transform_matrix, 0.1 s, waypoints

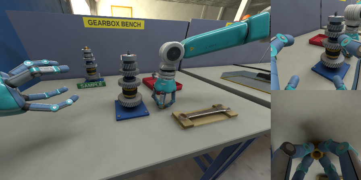R 399 -293 15, -1 1 -100, -79 -61 0, 15, tips 0 -13 122, 14 0 122, 0 16 122, -14 0 121. L 438 30 170, 43 -90 -1, -64 -31 70, 90, tips 0 52 123, 51 0 123, 0 -51 124, -51 0 123. Base. Camera 158 -41 258, 79 -40 -46, -45 -89 0
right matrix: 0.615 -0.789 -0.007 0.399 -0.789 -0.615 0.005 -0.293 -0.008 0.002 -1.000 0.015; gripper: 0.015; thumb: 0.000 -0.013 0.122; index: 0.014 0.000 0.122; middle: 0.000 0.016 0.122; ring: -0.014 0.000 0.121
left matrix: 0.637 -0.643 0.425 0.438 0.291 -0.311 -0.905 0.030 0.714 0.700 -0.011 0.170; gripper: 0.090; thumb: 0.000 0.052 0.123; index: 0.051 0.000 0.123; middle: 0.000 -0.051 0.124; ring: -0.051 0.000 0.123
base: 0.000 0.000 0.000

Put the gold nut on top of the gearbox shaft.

right matrix: 0.607 -0.795 -0.005 0.399 -0.795 -0.607 0.006 -0.293 -0.008 0.000 -1.000 0.015; gripper: 0.000; thumb: 0.000 -0.001 0.116; index: -0.003 0.000 0.112; middle: 0.000 0.000 0.113; ring: 0.002 0.000 0.113
left matrix: 0.637 -0.643 0.425 0.438 0.291 -0.311 -0.905 0.029 0.714 0.700 -0.011 0.169; gripper: 0.089; index: 0.052 0.000 0.123; ring: -0.052 0.000 0.123
base: 0.000 0.000 -0.001
